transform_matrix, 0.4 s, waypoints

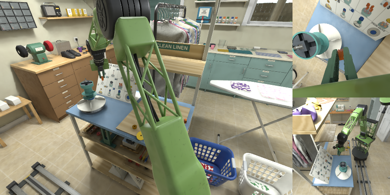R 956 211 264, 30 1 -95, 5 -100 1, 13. Base. Head -17 33. Camera 25 169 667, 80 -25 -55, -29 -96 0
matrix: 0.951 0.053 0.303 0.956 0.053 -0.999 0.010 0.211 0.303 0.007 -0.953 0.264; gripper: 0.013
base: 0.000 0.000 0.000
head: -0.298 0.578

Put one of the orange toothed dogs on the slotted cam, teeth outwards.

matrix: 0.951 0.046 0.306 1.010 0.044 -0.999 0.014 0.291 0.307 0.000 -0.952 0.273; gripper: 0.000
base: 0.000 0.000 -0.001
